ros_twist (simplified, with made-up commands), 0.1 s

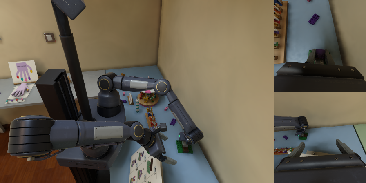R 414 -217 337, 68 18 -71, 25 -97 0, 110. L 565 74 56, -3 57 -82, 100 6 0, 31. Base. Camera 321 -659 987, -7 79 -61, 100 9 -1

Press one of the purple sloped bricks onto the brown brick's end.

right_twist: {linear: {x: 0.000, y: 0.000, z: 0.000}, angular: {x: 0.00, y: 0.00, z: 0.00}}
right_gripper: {position: 0.110}
left_twist: {linear: {x: 0.000, y: -0.005, z: -0.014}, angular: {x: 0.00, y: 0.00, z: 0.00}}
left_gripper: {position: 0.000}
cmd_vel: {linear: {x: 0.000, y: 0.000}, angular: {z: 0.00}}
